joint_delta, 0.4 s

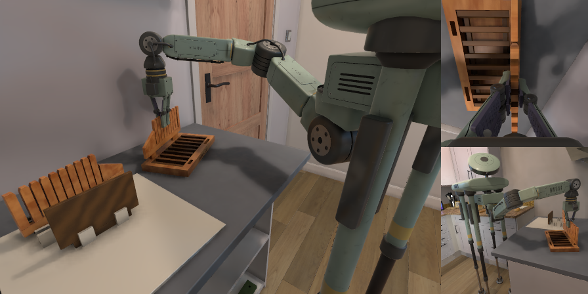R joints 19 113 -87 82 -67 96 113, 732 235 123, 0 0 -100, 74 67 0, 9. Torso joints 617. Base. Camera -27 477 379, 77 -48 -42, -54 -84 -2

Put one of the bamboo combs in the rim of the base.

R502494495507495492502491 B500500500
